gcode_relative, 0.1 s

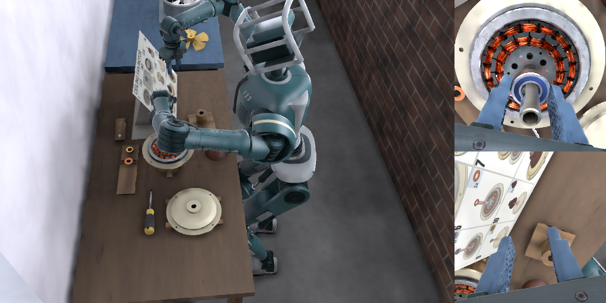R 427 -277 230, 1 1 -100, -66 -75 -1, 36. L 418 36 148, -1 -2 -100, -85 53 0, 38. Base. Camera 158 1118 1371, 1 -64 -76, -100 -6 3

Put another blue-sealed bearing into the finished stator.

T2 G91 G1 X0.0 Y0.0 Z-2.3 A0.0 B0.0 C0.0 S0.3
